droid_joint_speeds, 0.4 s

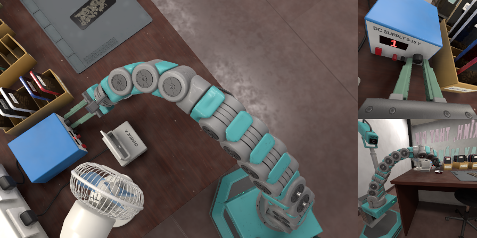R joints -26 12 2 13 51 23 84, 598 507 791, 3 84 -55, 93 17 32, 22. Torso joints 198. Camera 295 320 1694, 18 -10 -98, -44 -90 1

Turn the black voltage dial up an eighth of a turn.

[0.05, 0.04, -0.02, -0.07, 0.00, 0.08, 0.74, 0.79, 0.000]
